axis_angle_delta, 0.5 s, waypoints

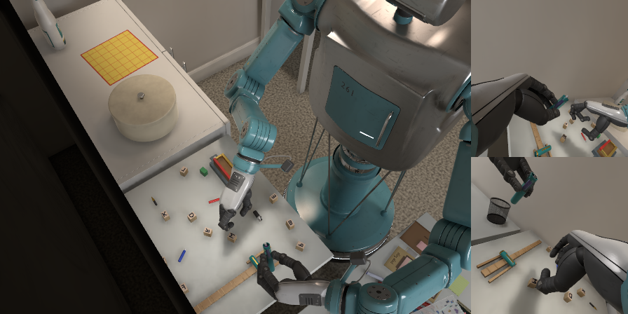R 567 -13 109, 17 20 -96, 97 13 19, 17, tips 17 25 107, 17 70 108, 6 44 75. L 599 127 197, -21 -89 -41, -96 26 -6, 8, tips 17 -36 124, 25 -59 125, 8 -59 125. Base. Camera 833 294 1020, -36 -41 -84, -73 68 -2

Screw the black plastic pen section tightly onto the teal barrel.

right position: -4.8 -1.6 -3.5; rotation: -0.39 0.46 -0.80 14.3; gripper: 1.3; thumb: 0.0 0.3 0.0; index: 0.1 -0.5 -0.1; middle: 0.0 0.0 0.0
left position: -2.1 5.7 6.0; rotation: 0.43 -0.52 -0.74 11.3; gripper: 0.0; thumb: 0.4 -2.8 -1.3; index: -0.3 1.5 -0.6; middle: -0.2 1.4 -0.7
